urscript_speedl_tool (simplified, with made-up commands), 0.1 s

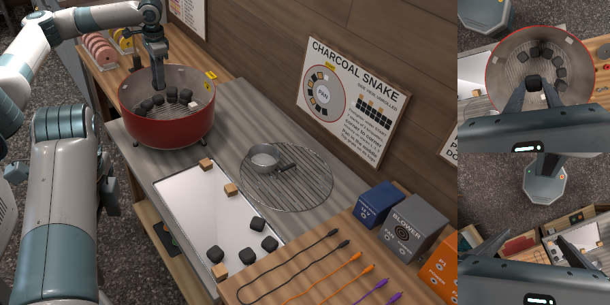R -200 592 372, 0 100 0, -1 0 100, 128. L -225 773 1147, 0 100 -1, -46 1 89, 43. Base. Camera 1034, 2 70 72, 100 -3 0

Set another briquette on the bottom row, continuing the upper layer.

right: speedl(in_tool([0.000, 0.000, 0.000, 0.00, 0.00, 0.00]), a=5)
right: rq_move(0)
left: speedl(in_tool([-0.044, 0.211, 0.118, 0.01, 0.00, -0.05]), a=5)
left: rq_move(186)
set_base([0.000, 0.000, 0.00])
